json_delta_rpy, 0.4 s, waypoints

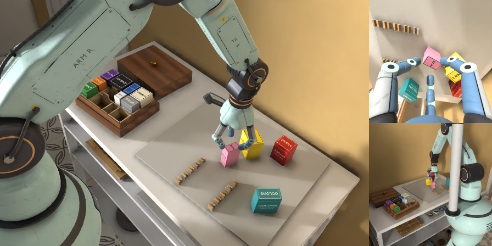R 501 -127 106, 1 0 -100, 97 -25 1, 45, tips 0 -31 146, 26 15 147, -26 15 147. Base. Camera -69 -485 824, 51 49 -71, 73 -68 5

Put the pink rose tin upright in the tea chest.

{"arm": {"position": {"x": 0.0, "y": 0.0, "z": -20.0}, "rotation": {"roll": 0.0, "pitch": 0.0, "yaw": -1.0}, "thumb": {"thumb_x": 0.0, "thumb_y": 2.0, "thumb_z": 0.0}, "index": {"index_x": -2.0, "index_y": -1.4, "index_z": 0.0}, "middle": {"middle_x": 1.9, "middle_y": -1.0, "middle_z": 0.0}}}
